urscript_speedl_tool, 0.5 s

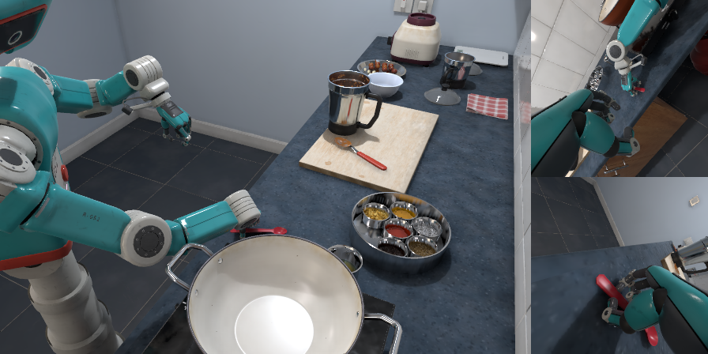R -49 656 665, 0 100 2, 10 -2 99, 5, tips 12 19 71, 12 39 72, 4 29 44, -7 26 39, -14 26 36. L -194 473 752, 0 100 -1, -85 0 52, 16, tips 10 -13 72, 11 -48 73, 4 -29 49, -6 -27 43, -14 -26 39. Camera 655, 0 60 80, 100 0 0

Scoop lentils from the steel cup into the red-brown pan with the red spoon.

speedl(in_tool([-0.001, 0.022, -0.078, 0.00, 0.15, 0.32]), a=5) # right
rq_move(255) # right
set_thumb([0.001, 0.006, -0.001]) # right
set_index([-0.001, -0.006, -0.001]) # right
set_middle([0.000, 0.002, -0.002]) # right
set_ring([0.000, 0.003, -0.002]) # right
set_little([0.000, 0.002, 0.000]) # right
speedl(in_tool([0.000, 0.000, 0.000, 0.00, 0.00, 0.00]), a=5) # left
rq_move(192) # left
set_thumb([0.000, 0.000, 0.000]) # left
set_index([0.000, 0.000, 0.000]) # left
set_middle([0.000, 0.000, 0.000]) # left
set_ring([0.000, 0.000, 0.000]) # left
set_little([0.000, 0.000, 0.000]) # left
